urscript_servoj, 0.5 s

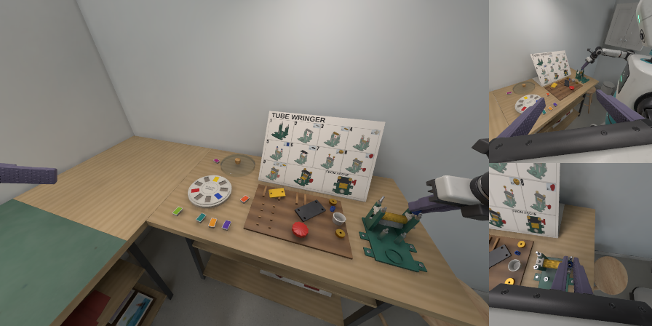R joints 101 84 -99 113 -108 69 44, 503 -442 122, 50 -10 -86, -19 -98 0, 13. L joints -29 57 83 127 -39 91 -12, 261 299 341, 44 -82 -38, -80 -54 25, 128. Torso joints 303. Base. Camera 157 9 488, 81 9 -58, 11 -99 0
servoj([1.7687, 1.4618, -1.7217, 1.9753, -1.8916, 1.2046, 0.7695]) # right
rq_move(229) # right
servoj([-0.5043, 0.9895, 1.4534, 2.2184, -0.6744, 1.5795, -0.2082]) # left
rq_move(0) # left
set_torso([0.303])
set_base([0.000, 0.000, 0.0000])

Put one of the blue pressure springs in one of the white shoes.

servoj([1.7420, 1.4644, -1.7342, 1.9829, -1.9197, 1.1719, 0.7914]) # right
rq_move(255) # right
set_base([0.000, 0.000, 0.0002])
